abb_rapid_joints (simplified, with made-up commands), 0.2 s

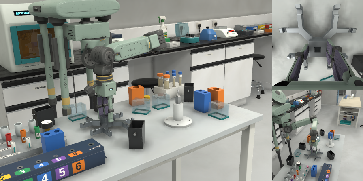R joints -33 105 87 110 75 87 13, 650 -183 853, 0 0 -100, -100 0 0, 44. Torso joints 592. Base. Camera 1659 -729 1302, -79 54 -29, 58 82 -4
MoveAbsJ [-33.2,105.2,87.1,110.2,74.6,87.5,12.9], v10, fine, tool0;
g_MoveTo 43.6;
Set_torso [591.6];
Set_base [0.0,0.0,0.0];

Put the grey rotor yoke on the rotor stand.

MoveAbsJ [-35.8,109.0,83.7,107.2,70.0,90.3,6.7], v300, fine, tool0;
g_MoveTo 31.3;
